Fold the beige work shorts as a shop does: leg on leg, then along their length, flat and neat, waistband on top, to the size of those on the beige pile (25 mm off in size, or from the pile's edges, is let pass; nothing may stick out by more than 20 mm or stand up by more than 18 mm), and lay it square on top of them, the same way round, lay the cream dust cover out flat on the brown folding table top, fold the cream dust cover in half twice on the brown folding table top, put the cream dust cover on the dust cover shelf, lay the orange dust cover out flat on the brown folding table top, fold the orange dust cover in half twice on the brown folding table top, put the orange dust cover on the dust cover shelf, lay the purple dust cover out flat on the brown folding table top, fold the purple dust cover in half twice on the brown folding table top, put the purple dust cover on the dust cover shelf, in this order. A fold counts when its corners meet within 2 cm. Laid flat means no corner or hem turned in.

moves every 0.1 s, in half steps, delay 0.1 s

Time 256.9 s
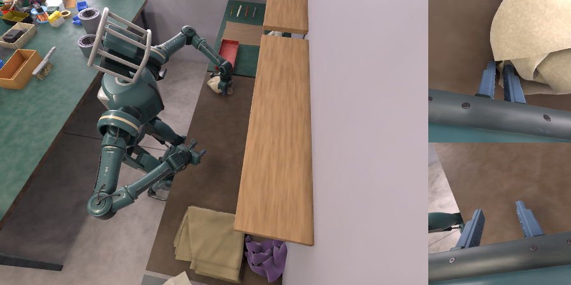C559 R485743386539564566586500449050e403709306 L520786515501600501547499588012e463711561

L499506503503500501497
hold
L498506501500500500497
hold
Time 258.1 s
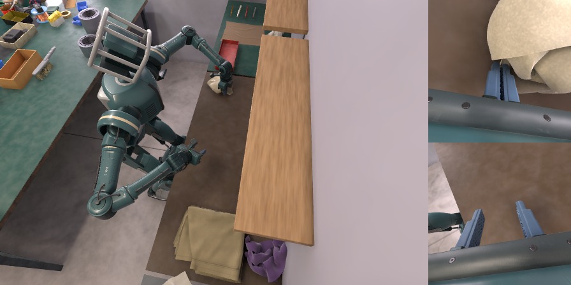C559 R485743386539564566586500449050e403709306 L520786515502600502548498588002e463711561

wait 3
L500506504
hold
hold
L500506504
hold
hold
L501506506
hold
hold
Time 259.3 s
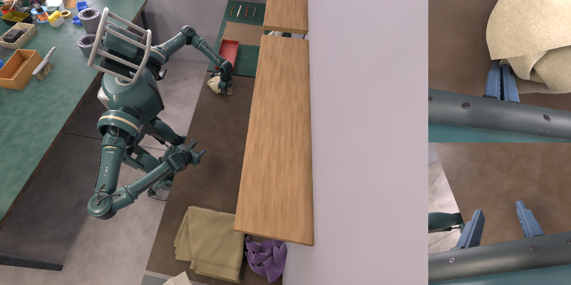C559 R485743386539564566586500449050e403709306 L520786516502600501548498588002e463711561

hold
hold
L501506506
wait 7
L500490500500502500500
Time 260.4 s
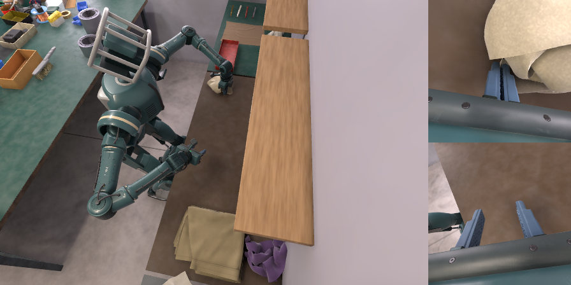C559 R485743386539564566586500449050e403709306 L520786516502600501548498588002e463711561

L501478497497504499500
L500460488495506496500
L497444483495508496500
L496438481496508498500
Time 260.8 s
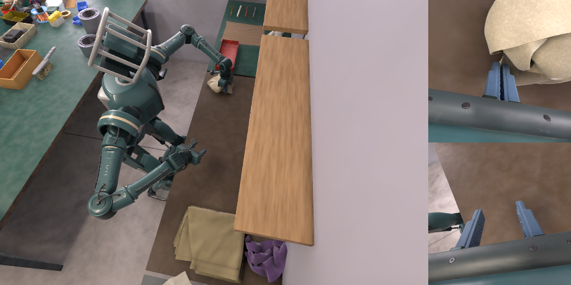C559 R485743386539564566586500449050e403709306 L520777514504600499551499586002e461709562

L498440480496508498500
L497438479496508498500
L497438479496508498500
L496440477496510498500
